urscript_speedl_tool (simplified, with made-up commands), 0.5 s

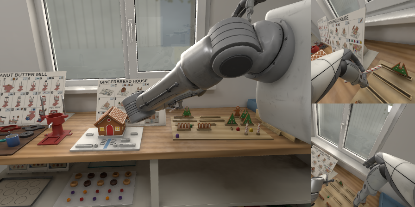R 388 -114 922, -30 94 13, -20 -19 96, 104, tips 9 -10 133, 25 112 135, 7 113 135, -11 113 131. L 110 323 1011, 15 96 22, 85 -2 -53, 0, tips 18 -41 122, 19 -61 123, 7 -48 68, -11 -46 61. Base. Camera 1281, -1 27 96, 100 2 0

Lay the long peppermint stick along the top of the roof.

right: speedl(in_tool([0.001, 0.000, 0.000, 0.00, 0.00, 0.00]), a=5)
right: rq_move(0)
right: set_thumb([0.000, 0.000, 0.000])
right: set_index([0.000, 0.000, 0.000])
right: set_middle([0.000, 0.000, 0.000])
right: set_ring([0.000, 0.000, 0.000])
left: speedl(in_tool([-0.156, -0.157, -0.096, 0.09, 0.00, -0.39]), a=5)
left: rq_move(255)
left: set_thumb([0.000, 0.003, 0.001])
left: set_index([0.000, -0.002, 0.002])
left: set_middle([0.000, -0.002, -0.002])
left: set_ring([0.000, 0.000, 0.000])
set_base([0.000, 0.000, 0.000])
